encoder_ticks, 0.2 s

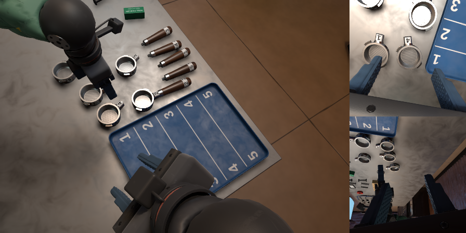R joints 107 45 -85 106 -54 70 -44, 708 -52 343, -5 62 -78, -96 -24 -12, 50. L joints 110 46 -104 103 -83 81 -131, 806 217 171, 14 -2 -99, -11 -99 1, 76. Torso joints 571. Camera 679 -119 708, 35 26 -90, 76 -65 11
3262,2561,1086,3259,1434,2842,1549,50,3300,2576,861,3224,1103,2971,559,76,571

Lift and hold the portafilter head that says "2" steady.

3243,2562,1087,3230,1516,2742,1725,50,3266,2530,855,3165,1064,2919,530,76,570
